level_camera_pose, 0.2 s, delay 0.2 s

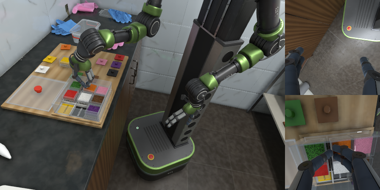R -196 605 641, 7 100 -1, 98 -7 -16, 0, tips 0 -7 146, 12 8 147, -12 8 147. L 278 750 564, -35 93 -15, 85 38 36, 126, tips 0 75 145, 12 -74 147, -12 -74 147. Base. Camera 1537, 9 71 70, 99 -12 0
R451651410507600499598493484000t500500500i500500500m500500500 L570688391465593485585538536126t500500500i500500500m500500500 B500500500

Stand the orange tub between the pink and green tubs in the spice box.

R452650410507600499598493484009t500493500i500506500m500506500
